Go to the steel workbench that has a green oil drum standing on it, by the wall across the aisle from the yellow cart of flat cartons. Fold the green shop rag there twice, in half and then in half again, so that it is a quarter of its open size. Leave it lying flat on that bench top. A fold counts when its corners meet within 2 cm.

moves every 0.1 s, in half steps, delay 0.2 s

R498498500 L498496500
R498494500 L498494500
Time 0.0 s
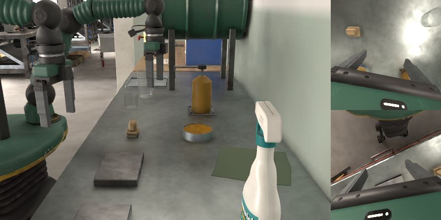C518 R427575461500600500526500597110e349505466 L490570544500600500526500596110e414514555

R498484500e502486500 L498484500e502488500
R498470498e502472500 L498470498e500472500
R498458498e502460500 L498456498e500460500
R498448500e502456500 L496448501e502458500
R498442500e502456500 L498442500e504458499
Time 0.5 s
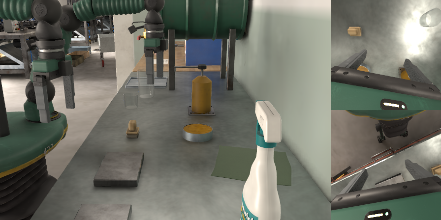C518 R427571461500600500526500597110e349502466 L490566544500600500526500596110e414512555

R498448500e502456500 L498448500e504458499
R498454500e502456500 L498454498e502458500
R498456500e502456500 L498456498e500458500
R498456498e500456500 L498454500e500458500
R496456499e500456500 L498454500e502458500
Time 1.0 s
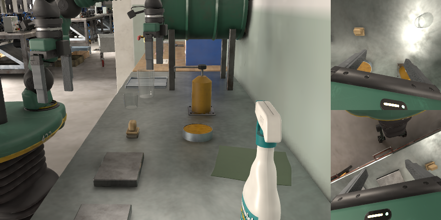C518 R427558461500600500526500597110e349491466 L490554544500600500526500596110e414500555

R496454501e500456500 L498452500e502458500
R498456500e502456500 L498454498e500458500
R498454500e502456500 L498454500e500458500
R498454500e502456500 L498454500e500458500
R498454500e502456500 L496454501e500456500
